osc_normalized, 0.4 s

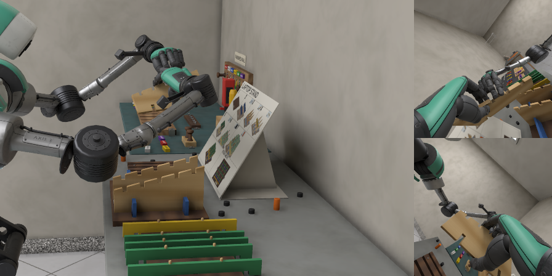R 556 92 258, -8 78 -62, -39 55 74, 77, tips 15 3 124, 23 95 127, 7 95 126, -10 43 56, -22 42 51. L 578 136 294, 27 -62 -74, -13 74 -67, 4, tips 15 -35 124, 23 -55 126, 6 -54 125, -10 -41 58, -21 -41 52. Base. Camera 365 -1536 531, 18 96 -23, 98 -18 3

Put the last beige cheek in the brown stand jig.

[0.000, 0.000, 0.000, 0.000, 0.000, 0.000, -0.73, 0.000, -0.051, -0.002, -0.001, 0.016, -0.005, 0.000, 0.043, 0.000, 0.000, 0.000, 0.000, 0.000, 0.000, 0.000, 0.000, 0.000, 0.000, 0.000, 0.000, 0.000, 1.00, 0.000, 0.000, 0.000, 0.000, 0.000, 0.000, 0.000, 0.000, 0.000, -0.002, -0.007, -0.007, -0.002, -0.005, -0.006, 0.000, 0.000, 0.000]
